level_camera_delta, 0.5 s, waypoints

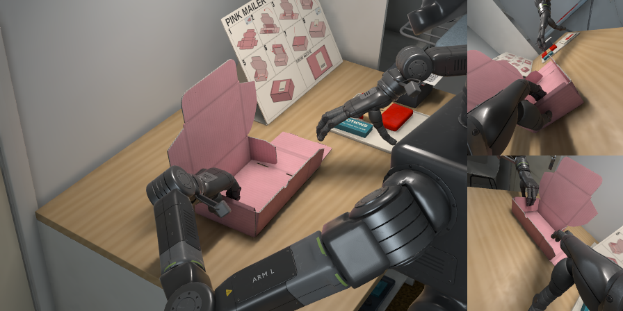R 285 946 1330, -6 98 -21, -100 -5 4, 96, tips 15 -36 107, 21 130 107, 4 130 108, -13 131 104, -30 123 86. L -14 994 1161, 17 95 26, -53 31 -79, 16, tips 15 -36 123, 23 -68 125, 6 -67 125, -10 -41 61, -21 -40 55. Base. Camera 1044, 0 59 81, 100 0 0

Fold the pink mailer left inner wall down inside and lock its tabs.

R501500499500500500500t500500500i500500500m500500500r500499501l499502498 L499516498515500490485t500498500i500502500m500502499r500499497l500499496 B500500500
